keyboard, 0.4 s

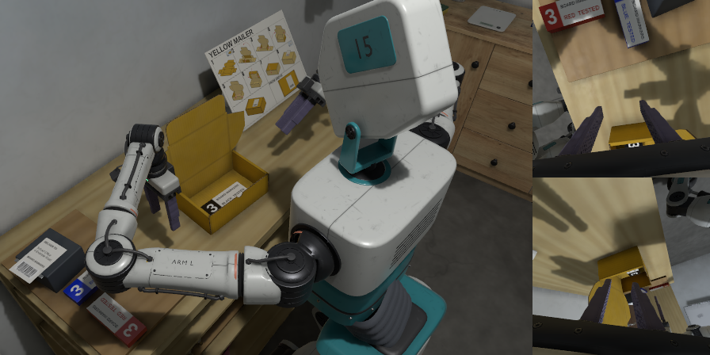R 55 858 1087, -65 63 -43, 32 -28 -90, 40. L -257 894 760, 1 100 -1, -72 1 69, 72. Base. Camera 1025, 0 70 71, 100 0 0

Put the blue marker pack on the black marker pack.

L> a100 r5 s55 q5
